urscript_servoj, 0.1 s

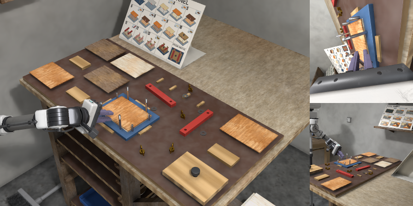R joints -58 54 103 142 -8 -76 34, 673 -190 942, 79 -35 -50, -46 20 -87, 13. Torso joints 683. Base. Camera -219 -718 1837, 72 28 -63, 36 -93 0
servoj([-1.0118, 0.9421, 1.8000, 2.4801, -0.1340, -1.3216, 0.5977])
rq_move(224)
set_torso([0.683])
set_base([0.000, 0.000, 0.0000])

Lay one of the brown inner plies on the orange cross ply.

servoj([-1.0046, 0.9446, 1.7871, 2.4819, -0.1434, -1.3283, 0.5990])
set_base([0.000, 0.000, -0.0001])
